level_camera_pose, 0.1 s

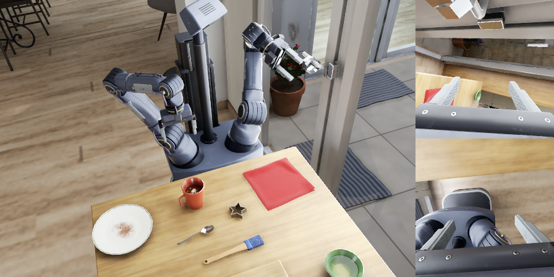R -187 915 1094, 0 100 0, -95 0 -30, 110. L 271 746 1238, 65 40 -64, 24 -91 -33, 90. Camera 1064, -5 65 76, 100 8 0
R453729523500600500405500470110 L568687560565540436524409467090

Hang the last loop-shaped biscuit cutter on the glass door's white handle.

L565688547557543430514411457090
